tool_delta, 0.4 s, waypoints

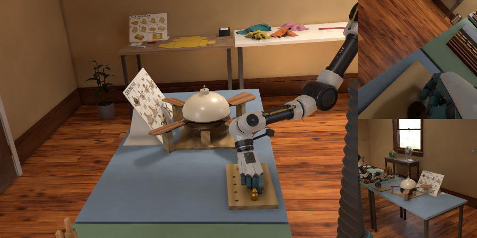R 199 752 1124, 0 100 0, 13 0 -99, 29, tips 16 16 107, 16 77 108, 6 44 74, -10 40 66, -21 39 59. Base. Camera 1524, -4 38 92, 100 9 0

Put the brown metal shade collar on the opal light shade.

R501500503500500500493t501506500i500499500m500500500r500500500l500500500 B500500500
